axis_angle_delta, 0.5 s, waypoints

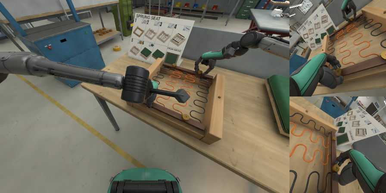R 641 -321 82, 2 1 -100, 82 58 2, 28, tips 14 25 124, 24 68 125, 6 68 125, -10 41 64, -22 40 57. L 425 -26 83, 3 -2 -100, -96 27 -3, 27, tips 15 -26 124, 24 -68 125, 7 -68 125, -10 -40 66, -21 -39 59. Base. Head 0 38. Camera 176 0 414, 64 0 -77, 0 -100 0

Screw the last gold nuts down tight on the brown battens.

right position: 0.1 0.0 0.1; rotation: 0.02 -0.01 1.00 34.3; thumb: 0.0 0.0 0.0; index: 0.0 0.0 0.0; middle: 0.0 0.0 0.0; ring: 0.0 0.0 0.1; little: 0.0 0.0 0.2
left position: 0.1 -0.1 0.0; rotation: 0.02 0.01 1.00 34.8; gripper: 2.8; thumb: 0.0 0.0 0.0; index: 0.0 0.0 0.0; middle: 0.0 0.0 0.0; ring: 0.0 0.0 0.0; little: 0.0 0.0 0.0
base: 0.0 0.0 0.0
